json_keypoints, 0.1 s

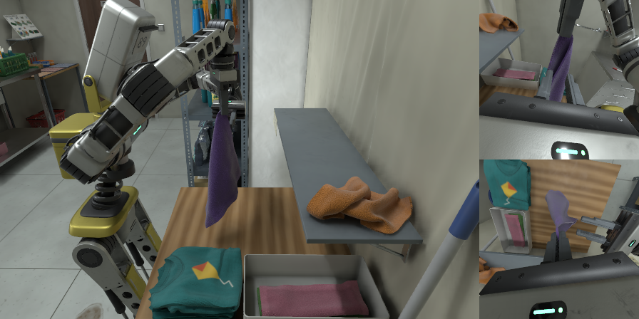R 392 -51 1277, 1 0 -100, -34 94 -1, 3. L 389 11 1209, -8 -98 -21, -100 8 0, 26. Base. Camera 462 -931 1559, -3 89 -45, 100 3 -1
{"right": {"points": [391.1, -50.4, 1397.3, 396.0, -61.8, 1277.3, 388.1, -40.0, 1277.2]}, "left": {"points": [398.8, 127.5, 1233.9, 366.7, 12.3, 1209.0, 412.1, 8.7, 1209.0]}, "base": [0.0, 0.0, 0.000]}

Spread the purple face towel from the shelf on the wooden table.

{"right": {"points": [391.0, -50.3, 1397.1, 396.3, -62.8, 1277.1, 387.6, -38.7, 1277.0]}, "left": {"points": [397.0, 106.0, 1233.2, 365.0, -9.2, 1208.4, 410.4, -12.8, 1208.5]}}
